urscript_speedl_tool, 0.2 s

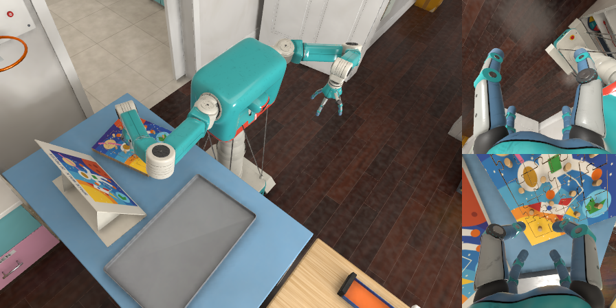R -352 1144 843, -1 100 2, 100 1 -8, 59, tips 0 -36 123, 36 0 123, 0 36 123, -36 0 123. L 488 1066 1039, 0 100 0, -65 0 -76, 126, tips 0 73 123, 73 0 123, 0 -73 123, -73 0 123. Base. Camera 1277, 4 82 58, 100 -5 0

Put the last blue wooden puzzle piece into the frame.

speedl(in_tool([-0.020, 0.053, -0.001, 0.00, -0.03, 0.06]), a=5) # right
rq_move(135) # right
set_thumb([0.000, 0.000, 0.000]) # right
set_index([0.000, 0.000, 0.000]) # right
set_middle([0.000, 0.000, 0.000]) # right
set_ring([0.000, 0.000, 0.000]) # right
speedl(in_tool([0.000, 0.000, 0.000, 0.00, 0.00, 0.00]), a=5) # left
rq_move(0) # left
set_thumb([0.000, 0.000, 0.000]) # left
set_index([0.000, 0.000, 0.000]) # left
set_middle([0.000, 0.000, 0.000]) # left
set_ring([0.000, 0.000, 0.000]) # left
set_base([0.000, 0.000, 0.00])
